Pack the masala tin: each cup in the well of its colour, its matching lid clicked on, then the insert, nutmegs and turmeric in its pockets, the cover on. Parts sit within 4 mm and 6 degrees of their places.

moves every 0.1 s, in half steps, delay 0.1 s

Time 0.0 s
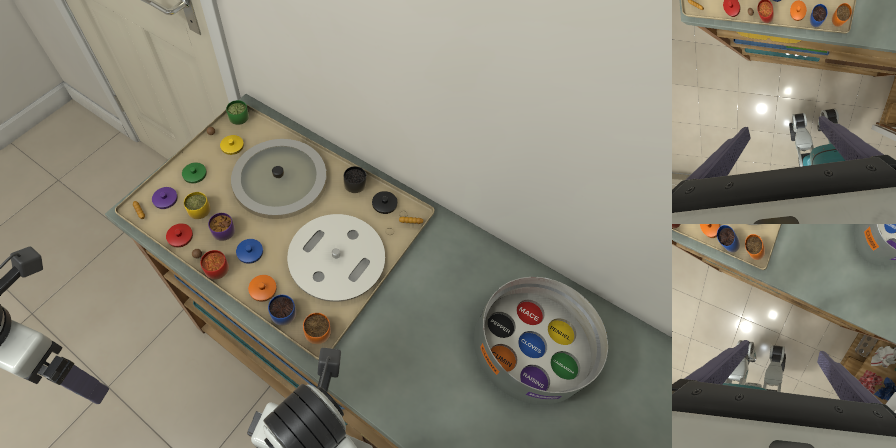C558 R489695276500600500593500464128e533661225 L399678300500600500593500464128e338634263

hold
R500496500 L500496500
R500484500e500484500 L500484500e500484500
R500470500e500468500 L500470500e500468500
R500458500e500458500 L500458500e500458500
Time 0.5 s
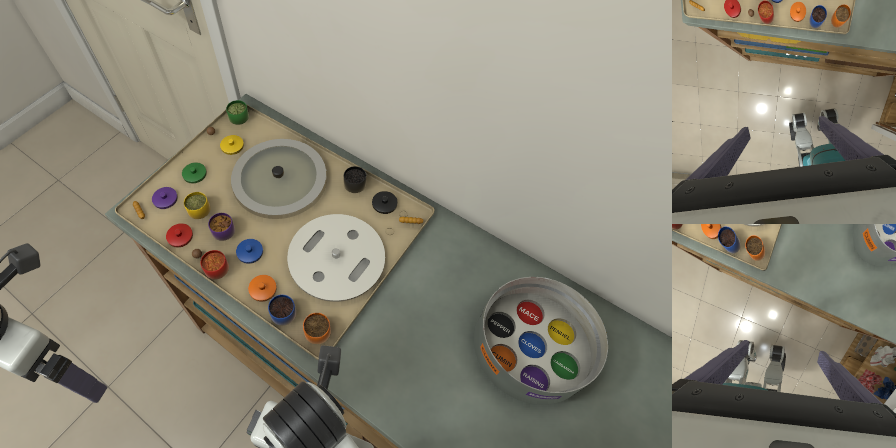C558 R490691276500600500593500464128e533658225 L399674301500600500593500464128e338630263

R500448500e497454501 L500448500e503456499
R500448500e497454501 L500450500e503456499
R500458500e500458500 L500458500e500458500
R500460500e500458500 L500460500e500458500
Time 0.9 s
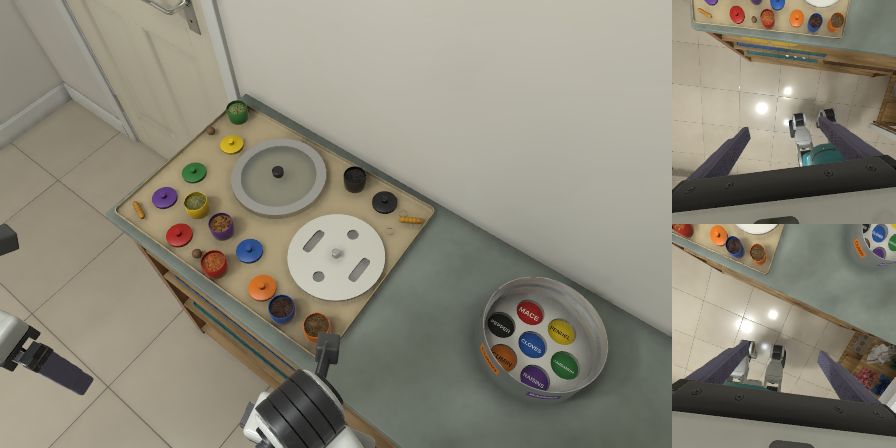C558 R490680276500600500593500464128e533648225 L399664300500600500593500464128e338621263

R500460500e500458500 L500458500e500458500
R500458500e500458500 L500458500e500458500
R500460500e500460500 L500460500e500458500
R500462500e500460500 L500462500e500460500
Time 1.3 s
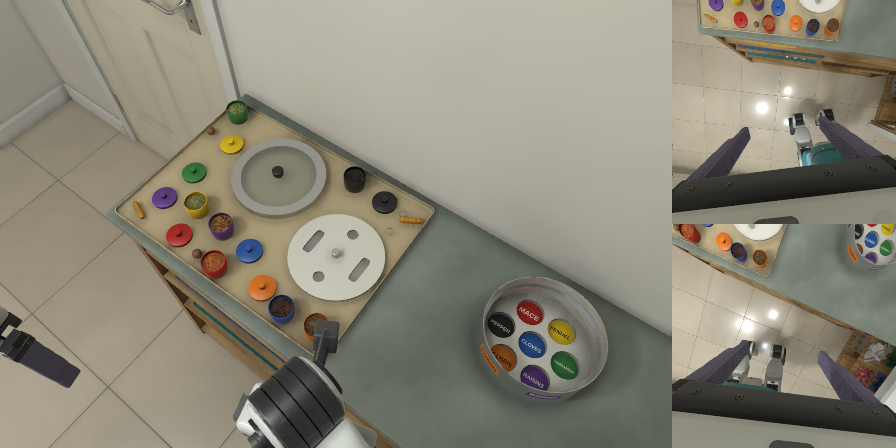C558 R490670276500600500593500464128e533638225 L399653300500600500593500464128e338611263

R500470500e503464499 L500470500e496464501
R500482500e504476499 L500484500e495474502
R500496500
hold
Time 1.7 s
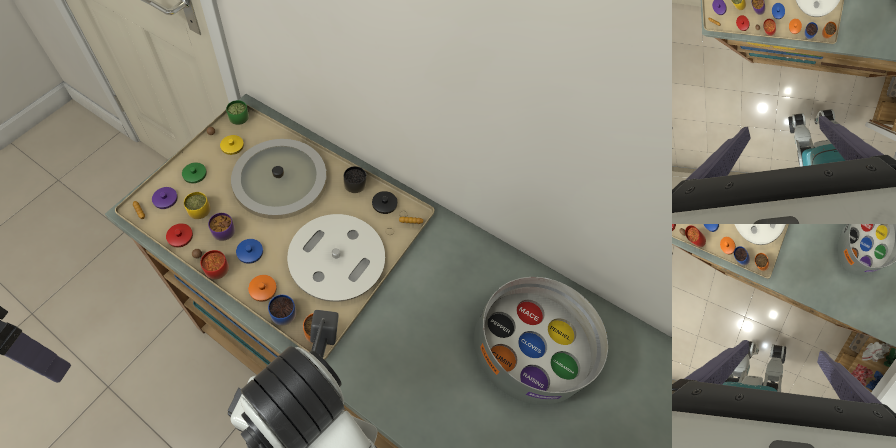C558 R489667276500600500593500464128e534633225 L399650300500600500593500464128e338606263

hold
hold
hold
B504500497
B514500490
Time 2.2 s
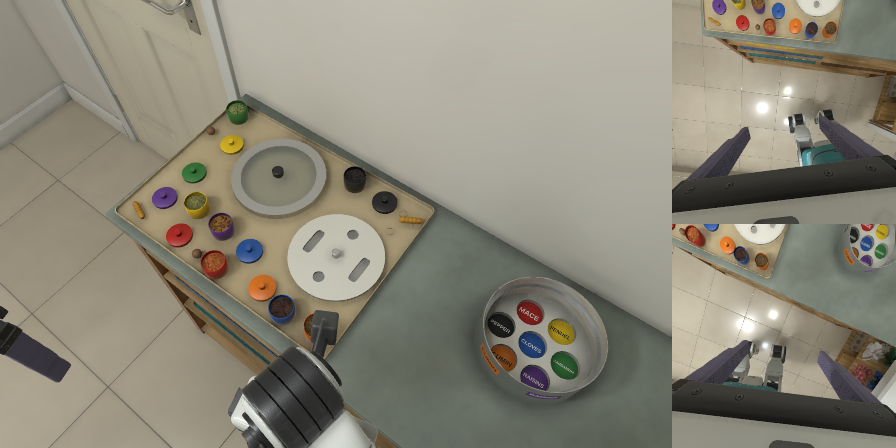C558 R490667276500600500593500463128e534633225 L399650301500600500593500464128e338606264

B527500481
B539499473
B549498465
L504500501 B556498460
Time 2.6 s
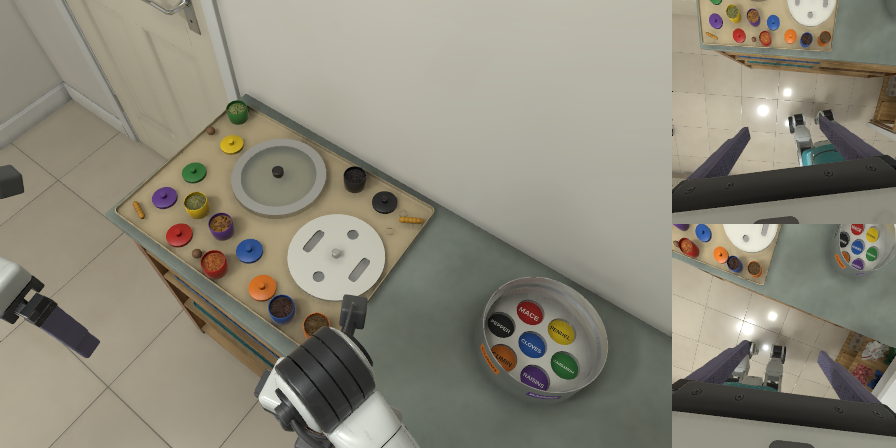C558 R500667283500600500591500458128e542633231 L411650314500600500591500458128e350606284

B561498457
R502500501 B562498456
B559497457
B554497461
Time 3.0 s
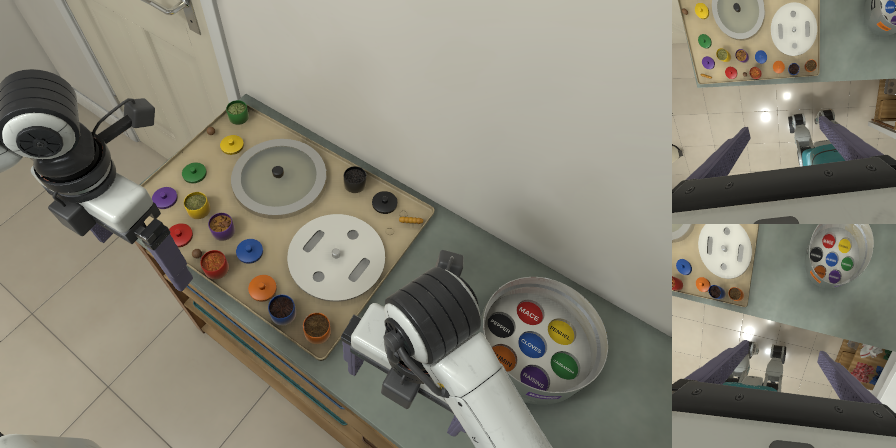C558 R526667297500600500583500445128e558633238 L442650341500600500584500445128e375606317

B546498467
B536499474
B524500483
R496498499 B511500492
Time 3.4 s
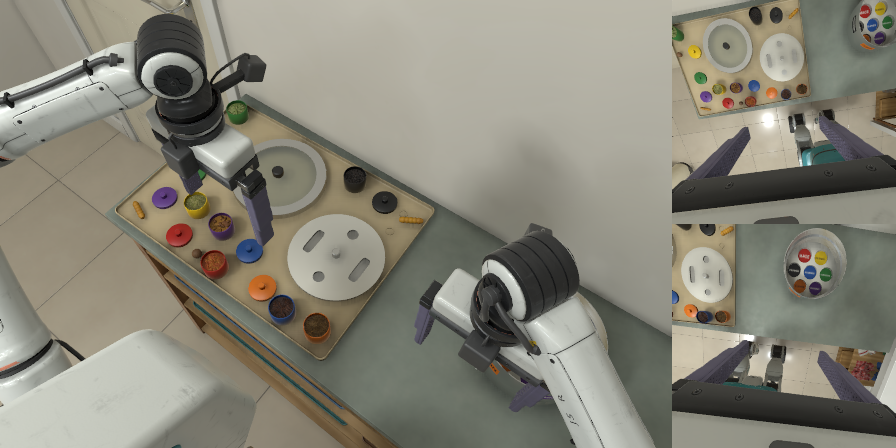C558 R540667303500600500579500438128e568633242 L461650353500600500579500439128e392606335

L494498498 B503500492
B503500480
R501500498 L501500498 B507500464
R504502499 B511500449
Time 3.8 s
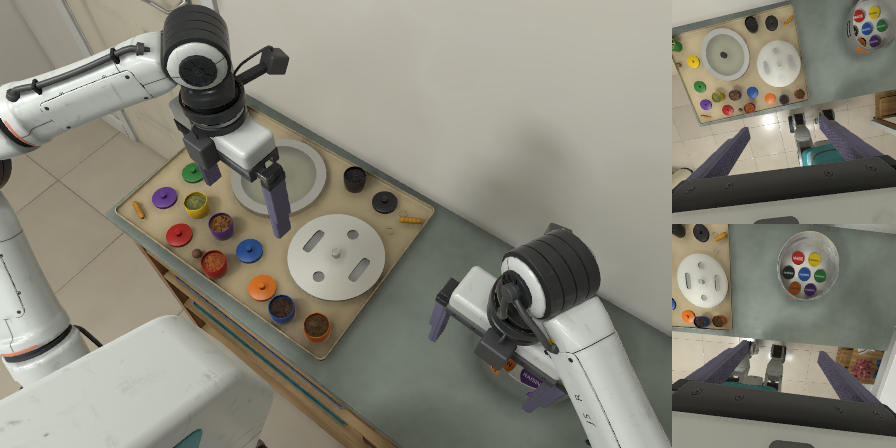C558 R544667300500600500576500435128e569633236 L466650354500600500576500435128e399606340

L506502500 B514499439
R501500498 B515499433
R501500498 B515499433
B514500436
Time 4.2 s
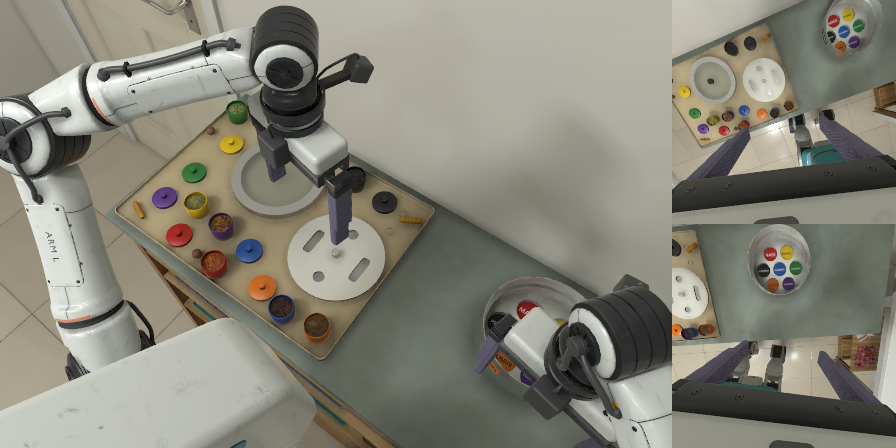C558 R557667285500600500562500422128e569633217 L492650352500600500562500422128e423606352

B513500444
B510500456
B506499472
L497498501 B502499488
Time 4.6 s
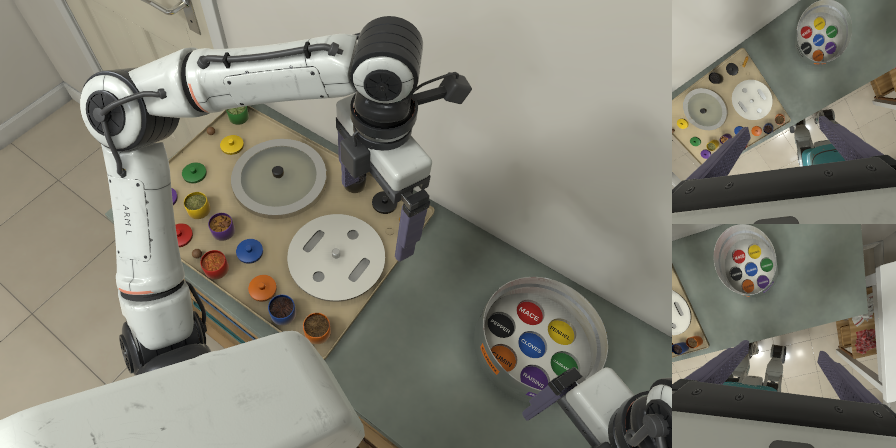C558 R566667271500600500548500412128e567633203 L513650348500600500549500413128e442606358

R497498503 L496498501
hold
hold
hold
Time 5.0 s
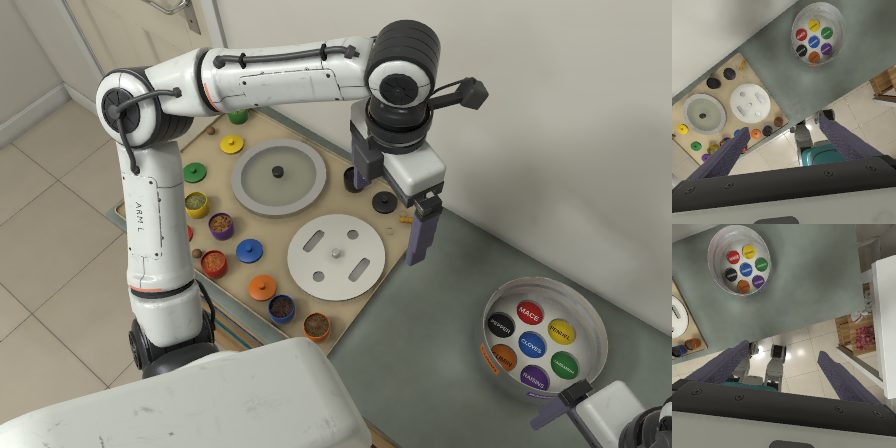C558 R566667271500600500548500412128e567633204 L512650348500600500548500413128e441606358

L500500500
R500500500
hold
hold
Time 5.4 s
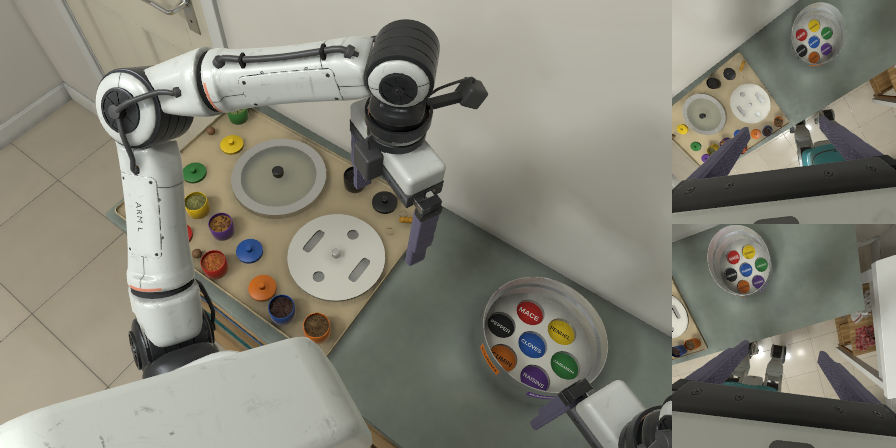C558 R566667271500600500548500412128e567633204 L512650348500600500548500412128e441606358

hold
L499500502
L495500507502500501500
L491502514504500499500e488498498
L487502523504502499500e481496495
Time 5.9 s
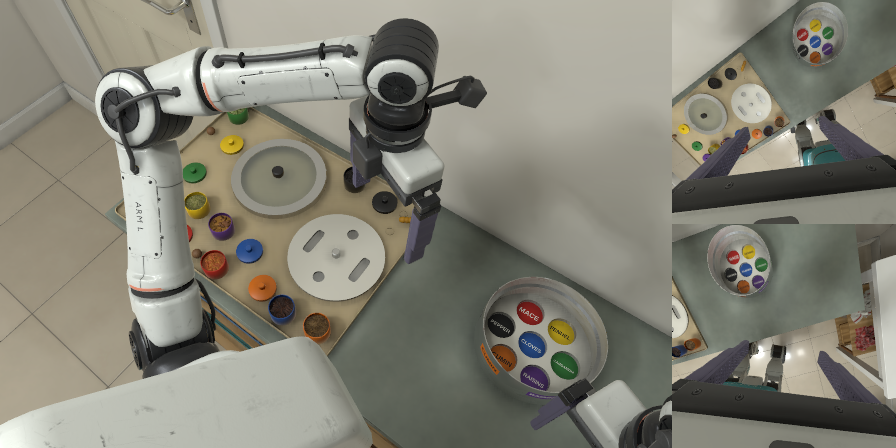C558 R566667271500600500548500412128e567633203 L511651349500600501548501412128e440606358

L483502530507502498500e474496495
L476504538507502498500e468496495
L469506544509502499500e462498493
L461508550511502500500e456498493
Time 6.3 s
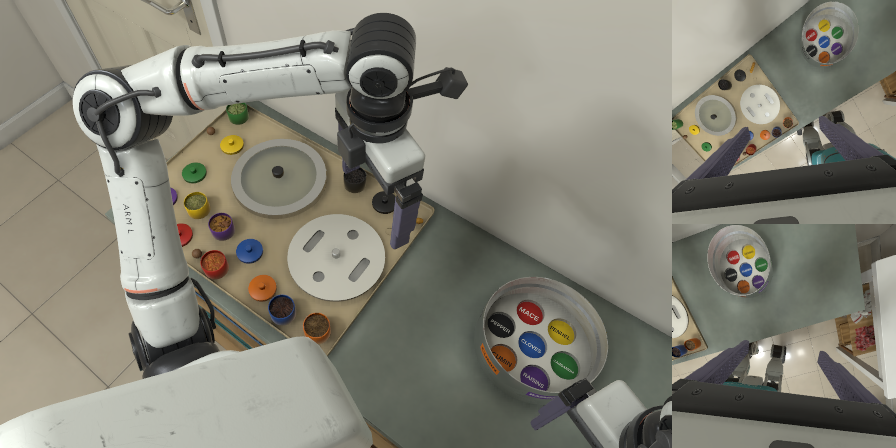C558 R566667271500600500548500412128e567633203 L505652359501600508547506412128e433605357

L455510554510504502500e452500491
L450510556508504501500e448502490
L443516558508504501500e442506490
L434520559508506503500e438510488
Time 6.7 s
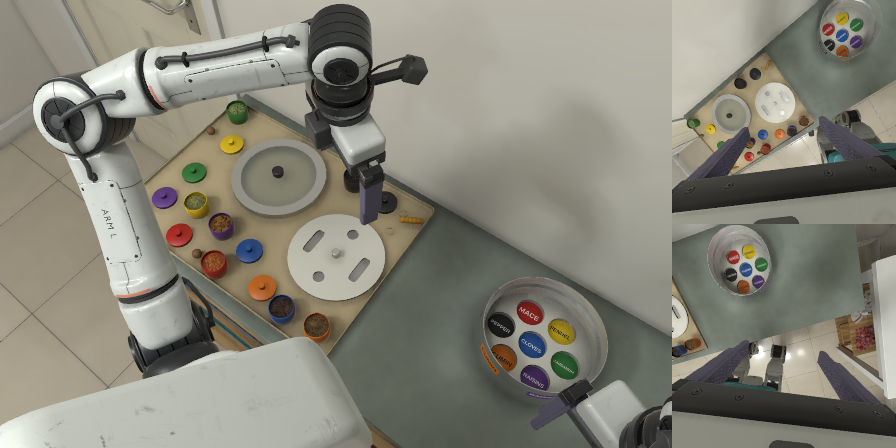C558 R566667271500600500548500412128e567633203 L495654369501599513544511411128e421606355

L430526558506508502500e436514488
L427532554505510504500e434520489
L423540547503512503500e436524489
L424548540501514504500e434530489
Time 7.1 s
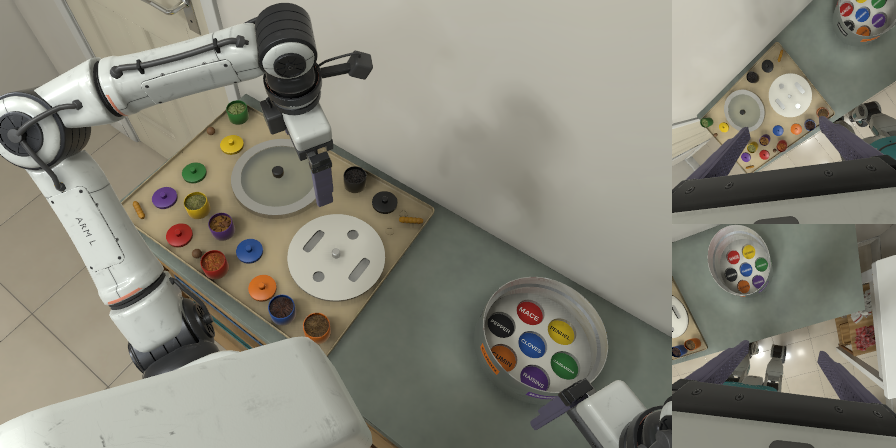C558 R566667271500600500548500412128e567633203 L476663382501599516536514408128e407611353

L426556533497518503500e437534492
L432564524495520502500e439540493
L437570515493522502500e443544494
L445576505491526501500e446548495
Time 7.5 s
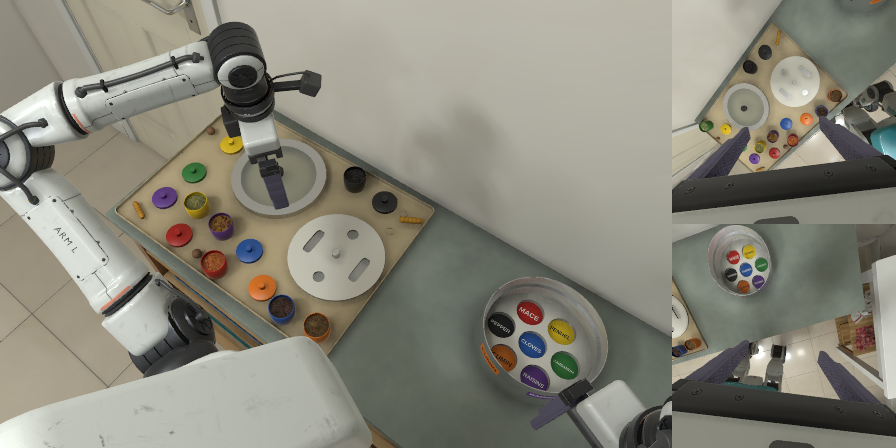C558 R566667271500600500548500412128e567633203 L463676386502599511522511403128e393620351

L455580494492530499500e452552497
L466582483490532498500e458554500
L475580476488534498500e463556502
L488580470489538496500e468556505
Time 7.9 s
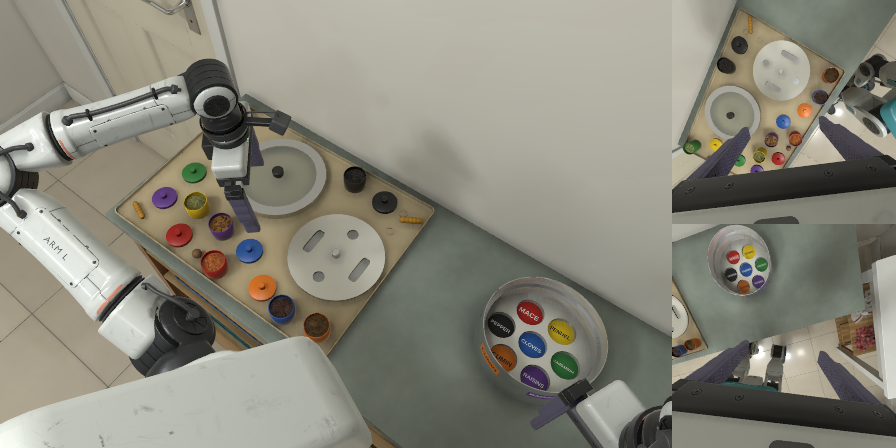C558 R566667271500600500548500412128e567633203 L455696382507600501494501400128e383633351

L497576463489540494500e474556508
L502570458490540492500e478554507
L508564454491538490500e481554506
L515558452493538491500e488552510
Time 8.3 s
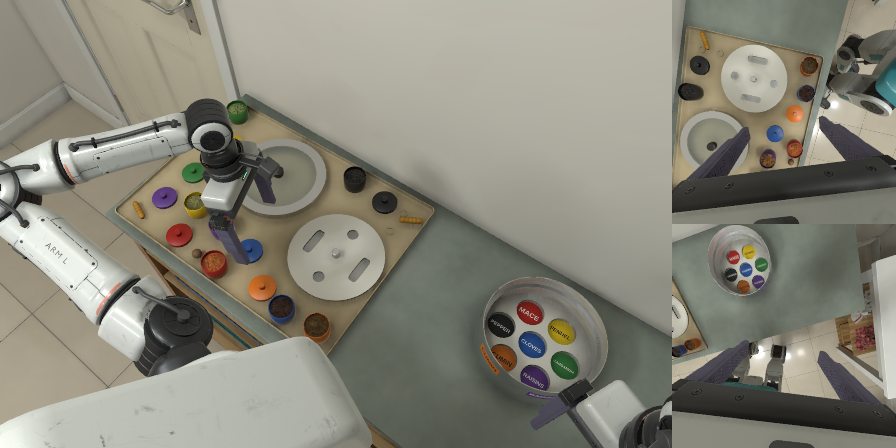C558 R566667271500600500548500412128e567633203 L456709374512599492468496405128e378645352

L518552451493538489500e494548511
L520544452493538489500e494544511
L520536452495534490500e497536509
L518530456495530490500e501534509
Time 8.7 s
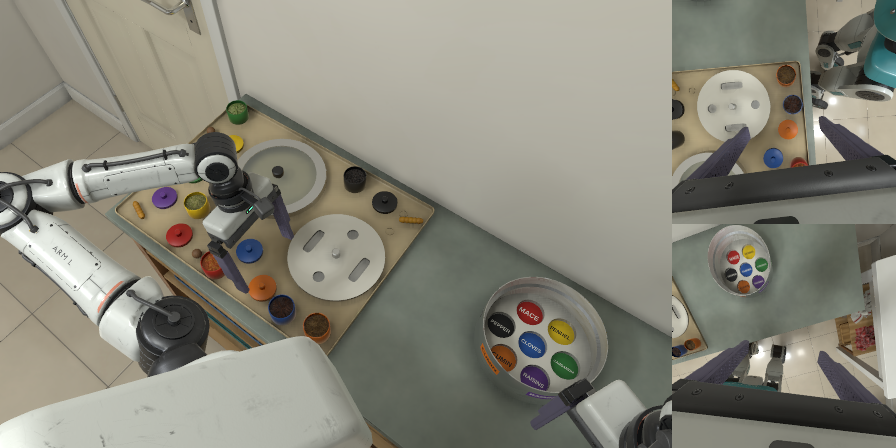C558 R566667271500600500548500412128e567633203 L461721362517597482440496420128e376655355

L517526459497528490500e503534510
L516520463496526492500e501524509
L513514471498520493500e504520508
L509512476498516493500e501520503
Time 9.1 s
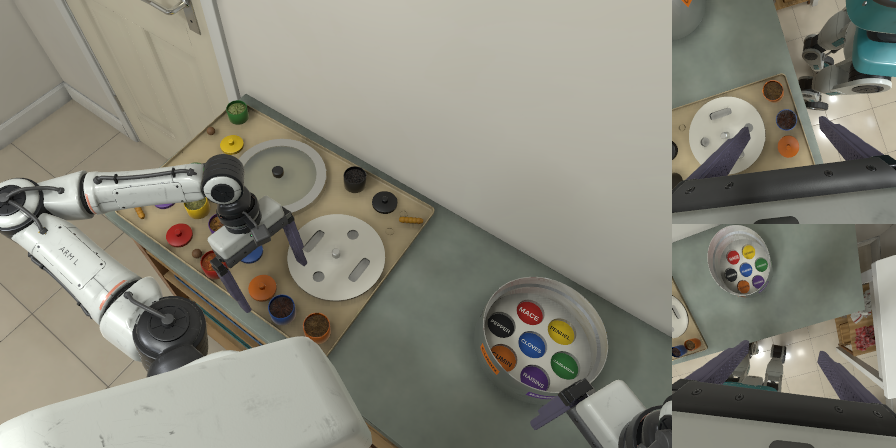C558 R566667271500600500548500412128e567633203 L464724355519596478427498431128e377661357

L508508484499512496500
L503504491499506497500
L501500496
L501500498500500500500
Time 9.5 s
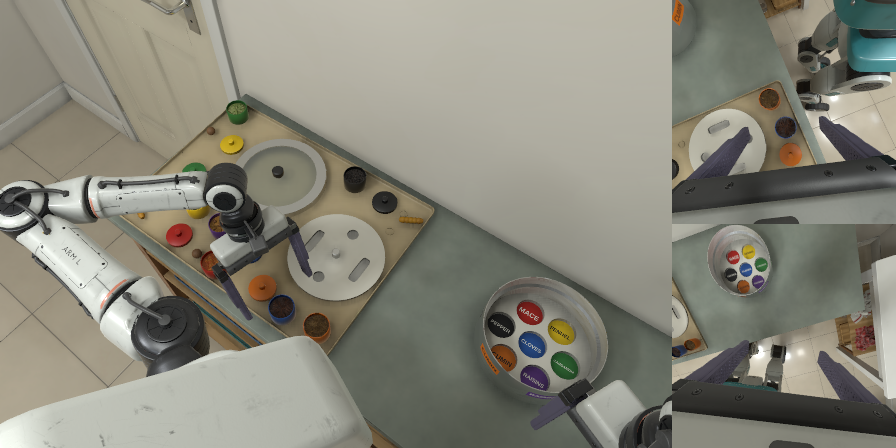C558 R566667271500600500548500412128e567633203 L465725353520595476423500436128e377662357

hold
hold
L497518501
L497538501500502500460
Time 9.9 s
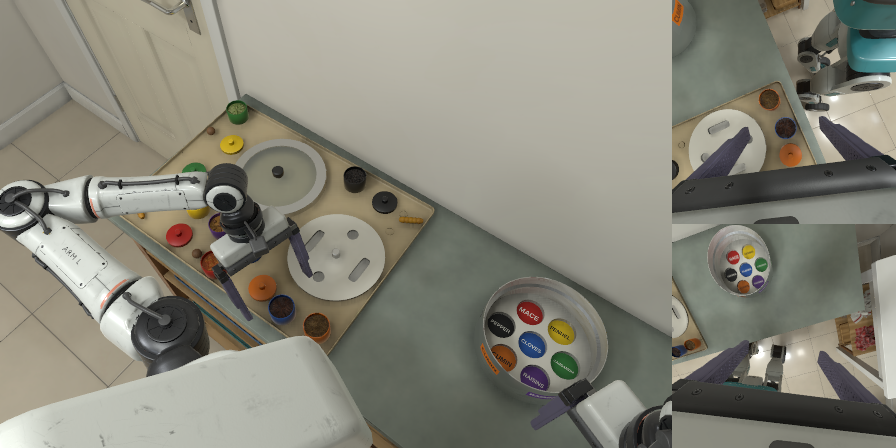C558 R566667271500600500548500412128e567633203 L465727353520595476423500436128e377662357

L500550500500502500460
L500552500500500500460
L499542502500500500460
L499528502500500500474
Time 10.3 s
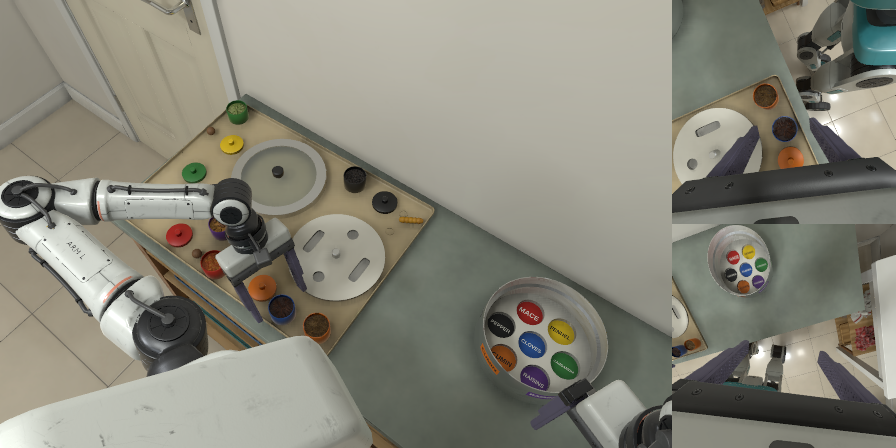C558 R566667271500600500548500412128e567633203 L465738353520595475423500437075e378660358

L500514500
Le496508499
hold
hold
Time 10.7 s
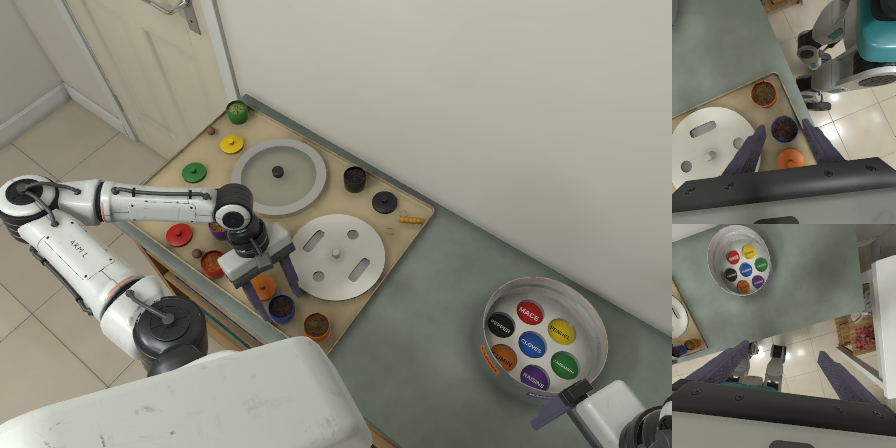C558 R566667271500600500548500412128e567633203 L465739353520595475423500437067e378661358

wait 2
L500502500
L500508500
L500512500
L498512499
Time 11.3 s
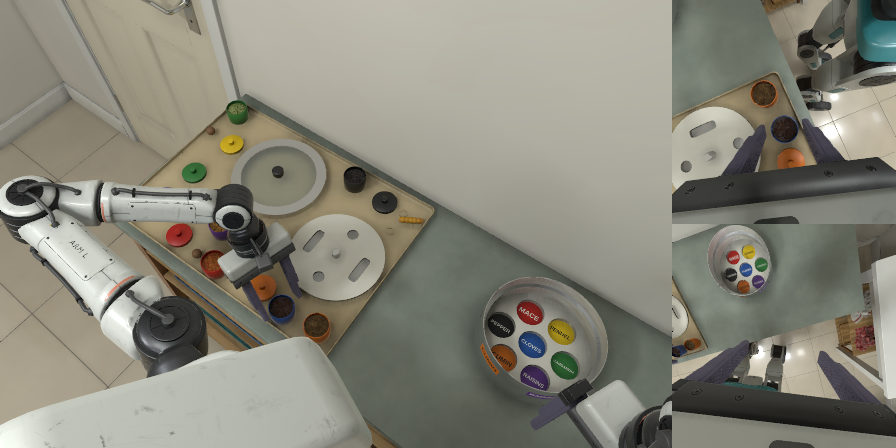C558 R566667271500600500548500412128e567633203 L465740353520595476423500437067e379661359

L500510500
L500510500
L500512500
L500512500
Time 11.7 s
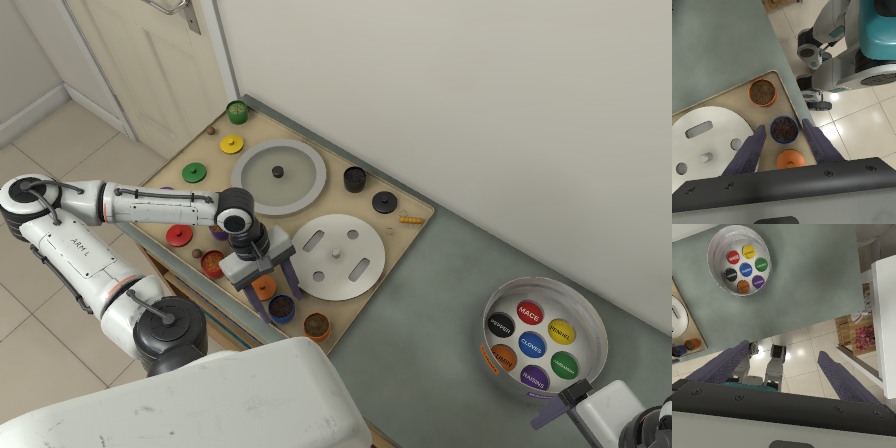C558 R566667271500600500548500412128e567633203 L464743353520595475423500437067e379661359

L500510500
L499510502
L499512502
L500512500
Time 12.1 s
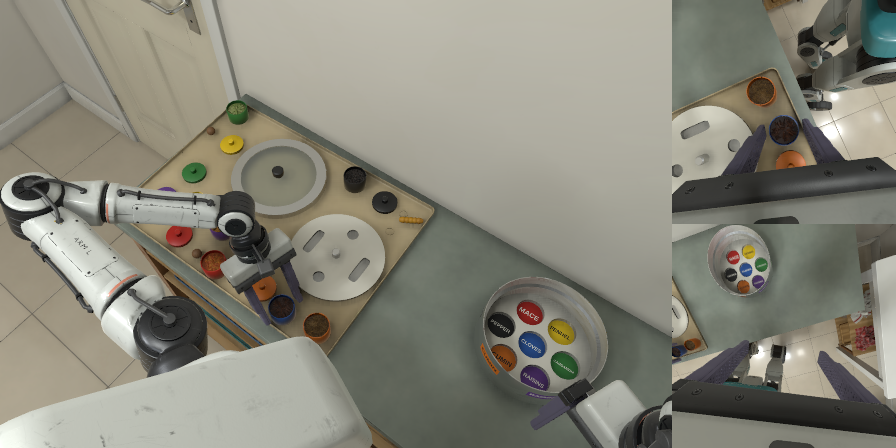C558 R566667271500600500548500412128e567633203 L464745353520595475423500437067e380661360

hold
L500502500
L500500500501500498460
L500500500501500498460
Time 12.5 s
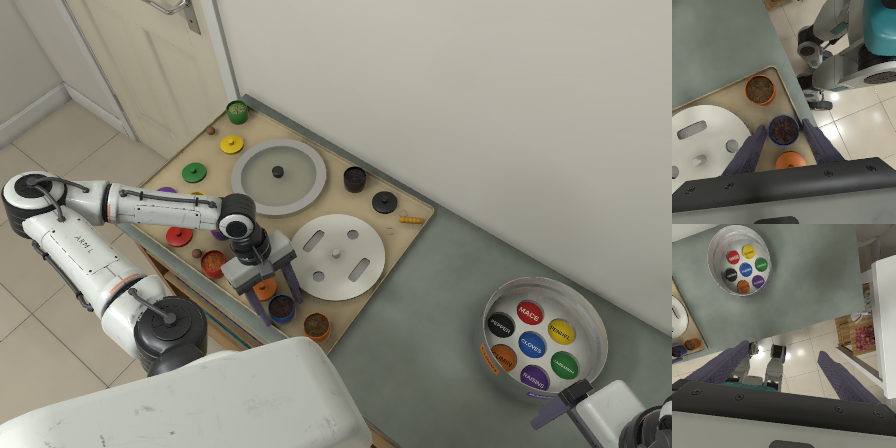C558 R566667271500600500548500412128e567633203 L464747353520595476423500437067e380661360

L500500500500500500460
L500500500500500500460
L500500500500500500490
L500500500500500500490
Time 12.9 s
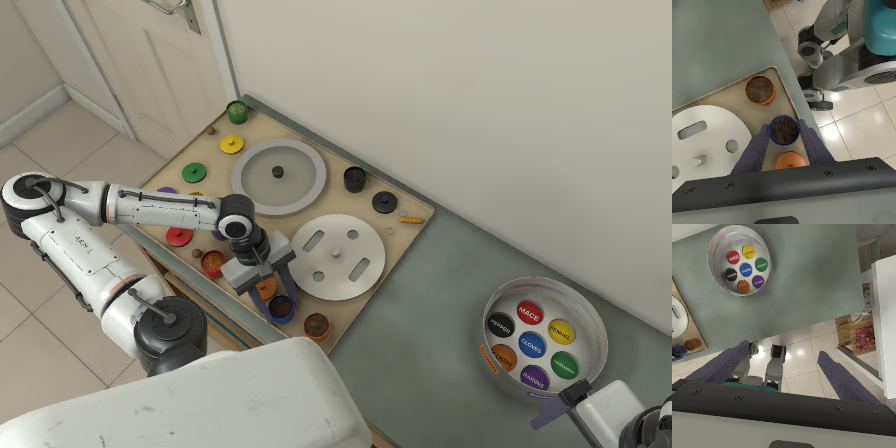C558 R566667271500600500548500412128e567633203 L464747353520595476423500437052e379661360

L500500500500500500490
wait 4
L502478501
L509454499
L527434495500498500500
L548424492500494500500
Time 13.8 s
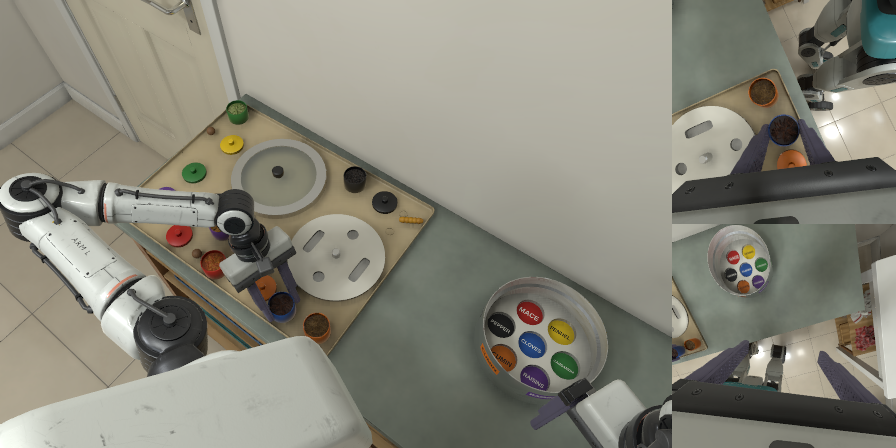C558 R566667271500600500548500412128e567633203 L466740353520595476423501436052e380661360

L574434491499484502500
L596452488498474499500
L607470486498472499500
L612482485499474497500
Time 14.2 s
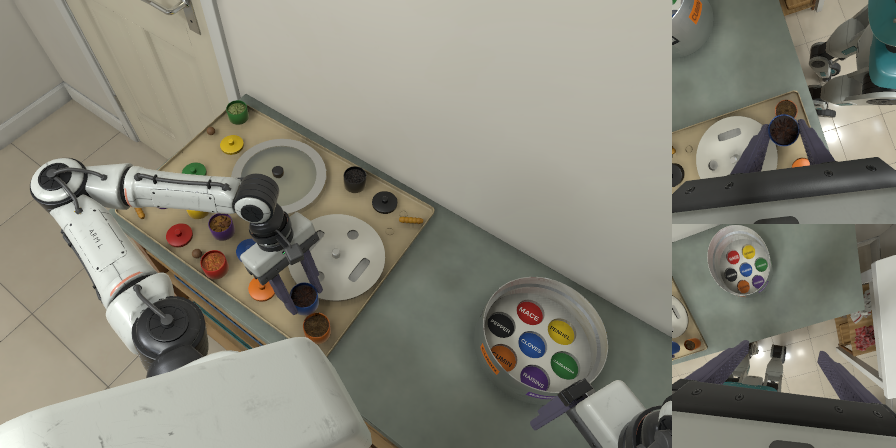C558 R566667271500600500548500412128e567633204 L483727351523595479433500426052e396665376

L614490486501474498500
L611492487501474498500
L611490487501474498500e623510536
L611490487501474498500
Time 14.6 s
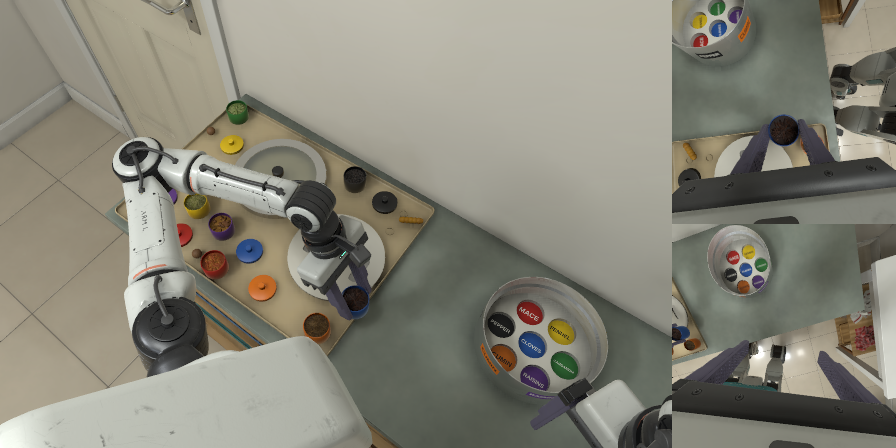C558 R566667271500600500548500412128e567633204 L508725348526595484448500414052e424669387

L611490487501476498500
L609492486499476497500
L609492486499474497500
L611492487501474498500
